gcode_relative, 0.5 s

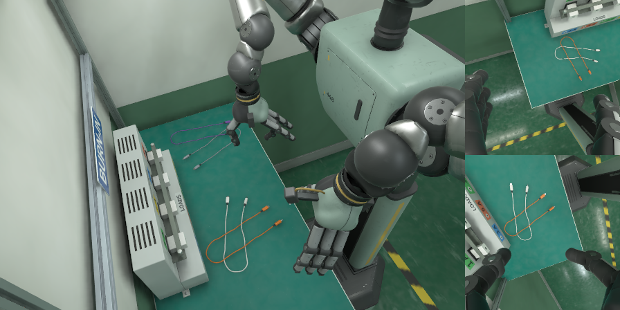R 354 -66 449, -4 4 -100, -95 31 5, 68, tips 0 -50 145, 23 103 129, 0 35 137, -23 103 129. L 379 269 546, 32 -18 -93, -36 -93 5, 126, tips 0 76 145, 23 -74 147, 0 -74 147, -23 -74 147. Base. Camera 555 506 1110, -15 -63 -76, -94 33 -10

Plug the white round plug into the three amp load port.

T1 G91 G1 X7.8 Y-12.0 Z-71.8 A0.6 B-0.3 C33.6 S35.1
T1 M100 (thumb) 0.0 14.7 -15.5
T1 M100 (middle) 0.0 -10.2 0.3
